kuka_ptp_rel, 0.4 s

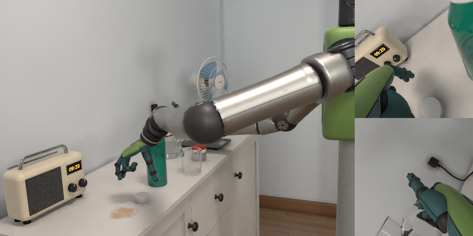R joints 41 18 -10 42 13 18 101, 818 -358 168, 83 54 18, 54 -84 5, 0, tips 65 96 79, 21 38 60, 5 43 54, -12 41 50, -29 42 58. L joints 70 38 -84 88 42 -62 63, 650 177 82, 0 -1 -100, -100 -5 0, 96, tips 15 12 123, 23 -106 124, 6 -106 125, -10 -40 69, -22 -38 65. Camera 18 1201 499, 42 -89 -19, -91 -42 -5

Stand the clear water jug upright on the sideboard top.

R: PTP_REL {A1 0.08, A2 -0.68, A3 0.78, A4 -0.77, A5 0.45, A6 0.81, A7 -0.02}
R: SET_index({index_x -0.7, index_y 4.3, index_z 23.2})
R: SET_middle({middle_x 0.0, middle_y -1.8, middle_z 24.5})
R: SET_ring({ring_x 1.1, ring_y -2.2, ring_z 24.5})
R: SET_little({little_x 0.6, little_y 2.4, little_z 16.6})
L: PTP_REL {A1 -0.48, A2 -0.24, A3 -0.07, A4 -0.48, A5 -0.42, A6 0.46, A7 0.10}
L: GRIP(84.1)
L: SET_thumb({thumb_x 0.1, thumb_y -10.6, thumb_z 0.9})
L: SET_index({index_x 0.1, index_y 14.1, index_z 1.1})
L: SET_middle({middle_x -0.1, middle_y 11.0, middle_z 0.0})
L: SET_ring({ring_x 0.5, ring_y -0.5, ring_z -1.2})
L: SET_little({little_x 0.7, little_y -0.9, little_z -1.4})
